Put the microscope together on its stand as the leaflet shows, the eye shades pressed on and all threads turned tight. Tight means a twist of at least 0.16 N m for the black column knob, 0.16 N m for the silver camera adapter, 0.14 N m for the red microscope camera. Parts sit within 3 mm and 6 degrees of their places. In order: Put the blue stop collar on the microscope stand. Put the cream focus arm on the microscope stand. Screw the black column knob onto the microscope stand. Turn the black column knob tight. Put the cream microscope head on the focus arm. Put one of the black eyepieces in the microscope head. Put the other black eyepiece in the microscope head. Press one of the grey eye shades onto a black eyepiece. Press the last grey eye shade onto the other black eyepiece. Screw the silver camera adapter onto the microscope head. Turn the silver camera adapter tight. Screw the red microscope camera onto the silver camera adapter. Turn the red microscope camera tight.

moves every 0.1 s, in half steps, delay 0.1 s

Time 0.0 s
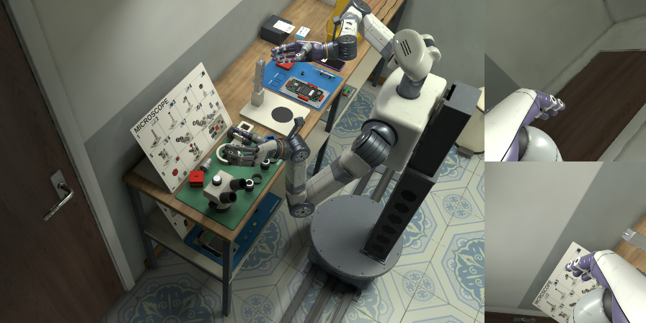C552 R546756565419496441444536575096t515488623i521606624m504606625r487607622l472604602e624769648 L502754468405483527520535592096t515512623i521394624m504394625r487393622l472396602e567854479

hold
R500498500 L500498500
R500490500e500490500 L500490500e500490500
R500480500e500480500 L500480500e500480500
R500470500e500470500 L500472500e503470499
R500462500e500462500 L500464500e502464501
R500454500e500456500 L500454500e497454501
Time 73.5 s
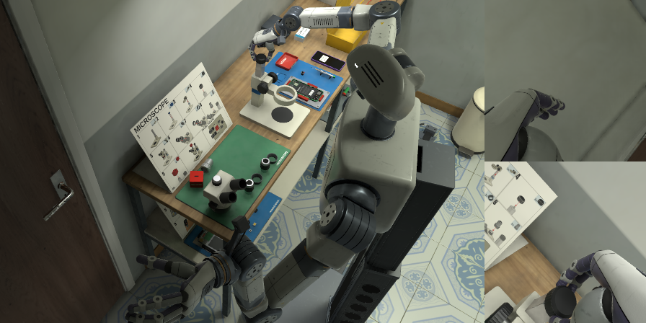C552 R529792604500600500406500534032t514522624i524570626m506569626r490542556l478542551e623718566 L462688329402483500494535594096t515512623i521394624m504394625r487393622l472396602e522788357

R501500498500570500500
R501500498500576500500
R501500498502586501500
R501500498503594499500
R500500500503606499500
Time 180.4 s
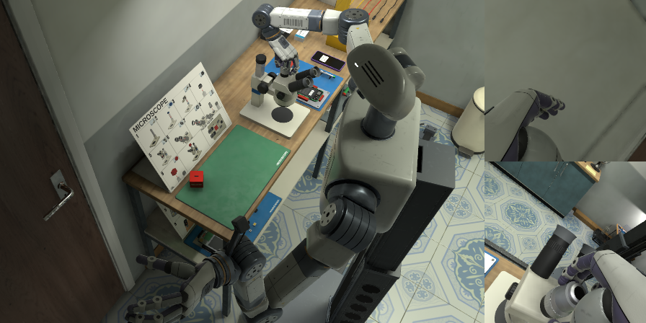C552 R552791589500600500583500444046t515517625i524577626m506578625r490541566l479539560e600728569 L462688329402483500494535594096t515512623i521394624m504394625r487393622l472396602e522788357

R500500500
hold
R498500499e496488502
Re494482503
hold
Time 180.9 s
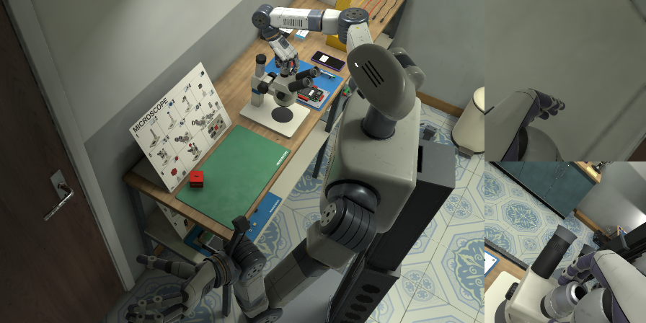C552 R552791589500600500583500445046t515517625i524577626m506578625r490541566l479539560e600727569 L463688329402483500494535594096t515512623i521394624m504394625r487393622l472396602e522788357

Re499482502
hold
Re496482502
Re497484501
Rt500501500i500497500m500499500e496478502
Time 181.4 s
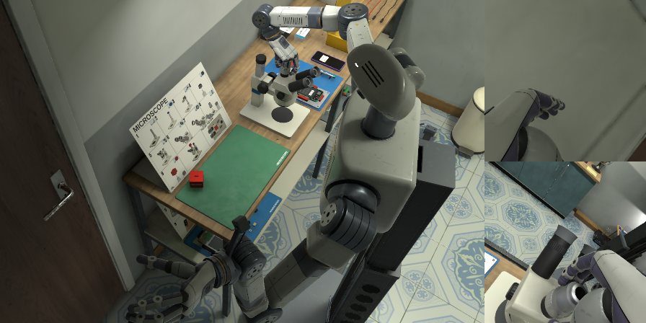C552 R552791590500600500583500445046t515517625i524577626m506578625r490541566l479539560e599723569 L463688329402483500494535594096t515512623i521394624m504394625r487393622l472396602e522788357

R500500500500502500500t500505500i500494500m500495500
R500500500500504500500i500494500
R500500500500504500500t500505500i500493500m500495500
R500500500500504500500t500504500i500498499m500495500
R500500500500506500500t500504500m500495500
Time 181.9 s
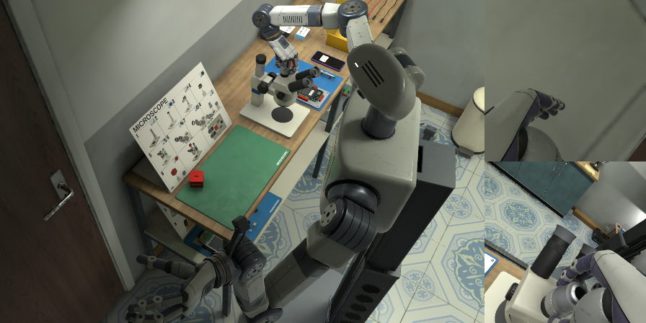C552 R552791589500600500582500443035t515521625i524571626m506572625r490541566l479539560e599721570 L463688329402483500494535594096t515512623i521394624m504394625r487393622l472396602e522788357

R500500500500506500500t500500499m500495500
R500500500500508500500t500505499i499495499m500499499
R499500502500512500500t501512497i499492499m500496498r500500498l500500498
R499500502500522500500t501513498i499492499r500500497l501500497
R497500501500536500500m500495499
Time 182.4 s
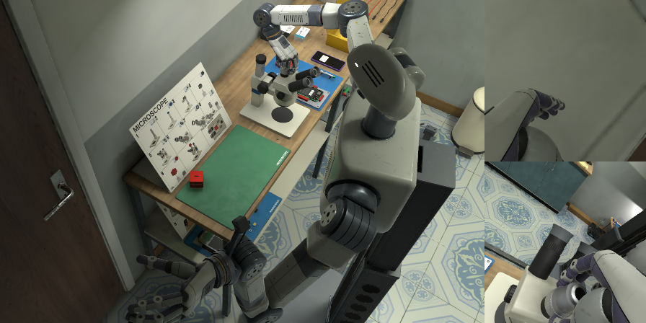C552 R552791590500600500577500437032t514523624i524570625m506570625r490541565l479539559e599721570 L463688329402483500494535594096t515512623i521394624m504394625r487393622l472396602e522788357

R500500500500564500500t502512498r500500497l501501497
R500500500500592500500i499492498m500494498r500500497
R500500500502612501500t503512497l500500498
R500500500501618503500t503514497i498491498m500494498r500500497l500500498
R500500500501618503500l500500498
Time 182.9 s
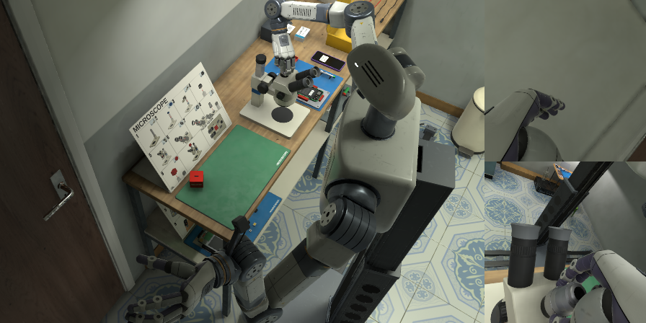C552 R552791589501600501521500402032t515523624i525570625m506570625r490540561l479539555e604721569 L462688329402483500494535594096t515512623i521394624m504394625r487393622l472396602e522788357

R500500500499620502500t502516496i498490498m500493498r500501497l500501498
R500500500500620500500t502517496l500501498e600486476
R500500500500620500500r500501498e606490465 Le496502500
R500500500502620501500l500501499
R500502500501620503500e601488455
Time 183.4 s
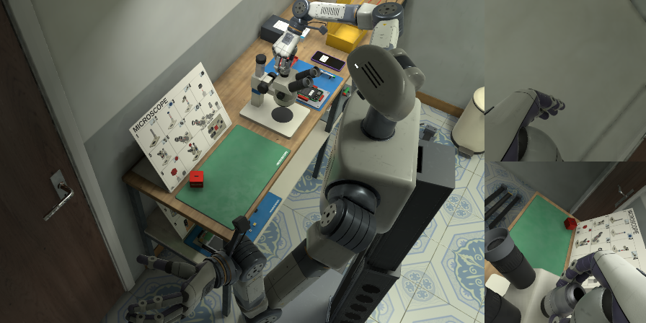C552 R552791590501600500429501430031t515523624i524569625m506569625r490541557l479541552e626719565 L463688329402482500494535594096t515512623i521394624m504394625r487393622l472396602e521788356

R500500500501612503500t502515496i499492498m500495498r499501499l500501499
R500500500502596501500t502513497i499493499m500496499
R500502500503584499500t502515496i499492498m500495498r499501499
R498500499502576501500t503513498i498493499m500496499r500501499e522464483
R498500499500566500500t502513497
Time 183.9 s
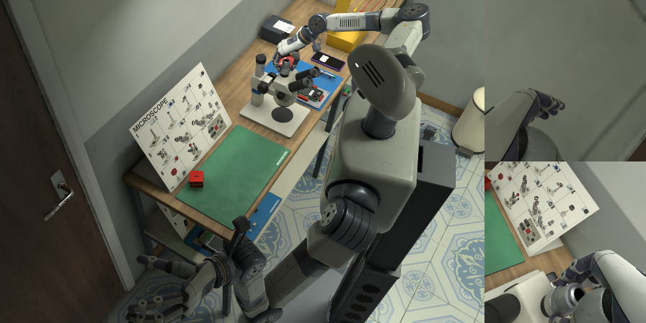C552 R552791590501600500400501507031t515523624i525569625m506569625r490542556l478542551e643713556 L463688329402483500494535594096t515512623i521394624m504394625r487393622l472396602e522788357

R498500499499560502500
R498502499500558500500t503515496i499492498m499495498e505488496
R499502497500560500500t503516496e509522496
R498502499500568500500t504518496i499491498m500494498e514550496
R500502500500578500500
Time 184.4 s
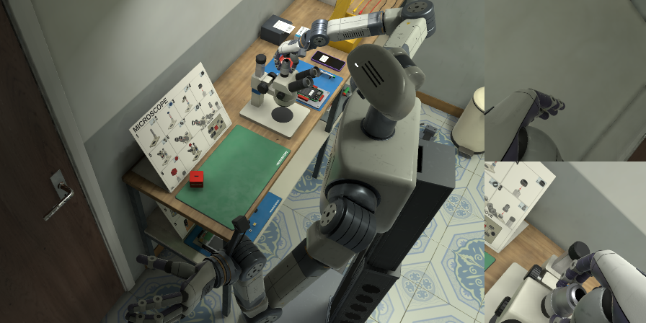C552 R552791589500600500416500555031t514523624i524569625m505569625r490543556l478542551e645709554 L462688329402483500494535594096t515512623i521394624m504394625r487393622l472396602e522788357

R498500499500588500500e481542517
R497500501499602497500t504517496
R497502501499616497500
R497502501501622498500
R497502501501622498500
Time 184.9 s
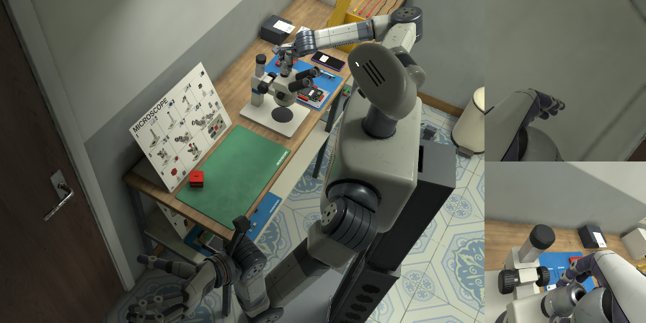C552 R552791589500600499472500596031t514523624i524569626m506570625r490543556l478542551e639717559 L463688329402483500494535594096t515512623i521394624m504394625r487393622l472396602e522788357

R497502501499620497500
R497502501499622497500
R497500501499622497500
R497502501499622497500
R499502502497624498500
